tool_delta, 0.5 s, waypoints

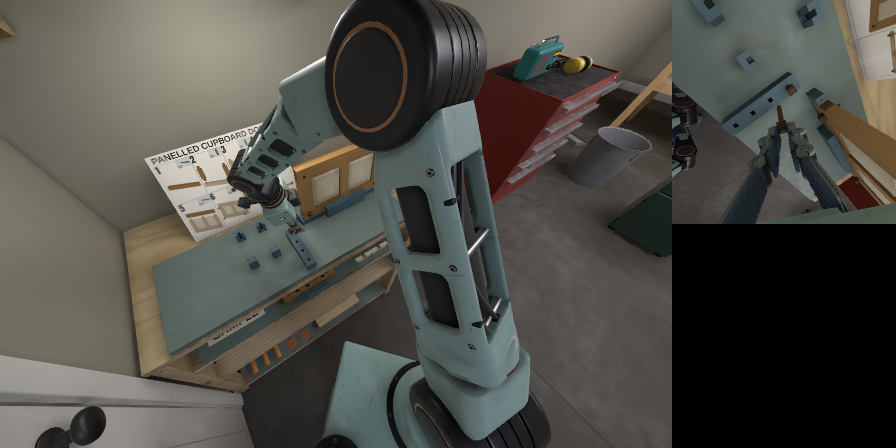R -111 562 437, 20 94 28, -27 -22 94, 13. Base. Camera 1524, 0 79 62, 100 0 0

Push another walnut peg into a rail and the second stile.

R458515480484556580487 B500500500
